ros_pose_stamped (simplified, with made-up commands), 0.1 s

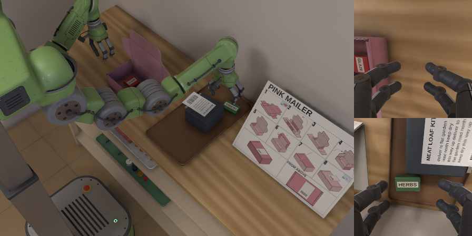R 676 -311 974, 10 -3 -99, -18 98 -5, 78, tips 18 -47 147, 18 47 147, -18 47 146, -18 -47 147. L 479 233 951, 0 -17 -98, 0 98 -17, 38, tips 18 27 147, 18 -27 146, -18 -27 146, -18 27 147. Base. Camera -137 -885 2110, 42 44 -80, 72 -69 0
right_pose: {position: {x: 0.6759, y: -0.3109, z: 0.9744}, orientation: {x: -0.093, y: 0.994, z: -0.019, w: 0.050}}
right_gripper: {position: 0.0782}
right_thumb: {thumb_x: 0.0184, thumb_y: -0.0472, thumb_z: 0.1467}
right_index: {index_x: 0.0184, index_y: 0.0470, index_z: 0.1466}
right_middle: {middle_x: -0.0184, middle_y: 0.0470, middle_z: 0.1464}
right_ring: {ring_x: -0.0184, ring_y: -0.0475, ring_z: 0.1467}
left_pose: {position: {x: 0.4787, y: 0.2334, z: 0.9506}, orientation: {x: 0.000, y: 0.996, z: -0.087, w: 0.002}}
left_gripper: {position: 0.0378}
left_thumb: {thumb_x: 0.0182, thumb_y: 0.0267, thumb_z: 0.1468}
left_index: {index_x: 0.0184, index_y: -0.0271, index_z: 0.1463}
left_middle: {middle_x: -0.0184, middle_y: -0.0267, middle_z: 0.1465}
left_ring: {ring_x: -0.0184, ring_y: 0.0267, ring_z: 0.1467}
base: {forward: 0.0000, left: 0.0000, turn_left: 0.000}

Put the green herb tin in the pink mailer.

right_pose: {position: {x: 0.7001, y: -0.3243, z: 0.9747}, orientation: {x: -0.098, y: 0.993, z: -0.023, w: 0.055}}
right_gripper: {position: 0.0783}
right_thumb: {thumb_x: 0.0184, thumb_y: -0.0476, thumb_z: 0.1467}
right_index: {index_x: 0.0184, index_y: 0.0473, index_z: 0.1466}
right_middle: {middle_x: -0.0184, middle_y: 0.0474, middle_z: 0.1464}
right_ring: {ring_x: -0.0184, ring_y: -0.0478, ring_z: 0.1467}
left_pose: {position: {x: 0.4787, y: 0.2334, z: 0.9505}, orientation: {x: 0.000, y: 0.996, z: -0.087, w: 0.001}}
left_gripper: {position: 0.0376}
left_thumb: {thumb_x: 0.0182, thumb_y: 0.0260, thumb_z: 0.1470}
left_index: {index_x: 0.0184, index_y: -0.0272, index_z: 0.1463}
left_middle: {middle_x: -0.0184, middle_y: -0.0261, middle_z: 0.1469}
left_ring: {ring_x: -0.0184, ring_y: 0.0261, ring_z: 0.1469}
base: {forward: 0.0001, left: -0.0001, turn_left: 0.000}
